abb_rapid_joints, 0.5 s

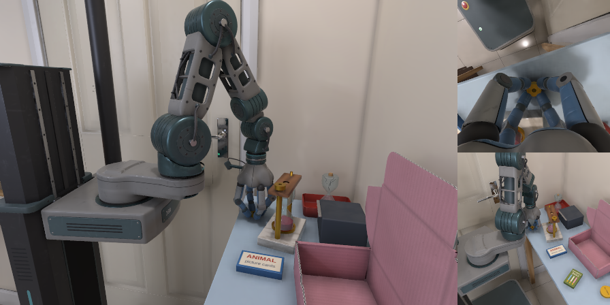R joints 12 -51 12 145 0 23 21, 404 115 20, 0 0 -100, 95 32 0, 21, tips 0 -20 157, 21 0 157, 0 20 158, -19 0 157. Torso joints 568. Base. Camera 388 -638 406, -8 96 -26, 100 8 0
MoveAbsJ [12.0,-51.4,11.6,145.0,0.0,23.5,20.8], vmax, fine, tool0;
g_MoveTo 20.9;
Set_thumb [0.0,-20.1,157.3];
Set_index [21.1,0.0,156.8];
Set_middle [0.0,19.8,157.8];
Set_ring [-19.1,0.0,157.1];
Set_torso [568.2];
Set_base [0.0,0.0,0.0];

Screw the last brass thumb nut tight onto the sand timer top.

MoveAbsJ [14.8,-55.3,8.8,143.4,0.0,27.8,21.9], vmax, fine, tool0;
g_MoveTo 5.9;
Set_thumb [0.0,-9.0,152.6];
Set_index [7.2,0.0,149.6];
Set_middle [0.0,2.6,149.1];
Set_ring [-4.9,0.0,149.6];
Set_base [-0.1,0.0,0.0];
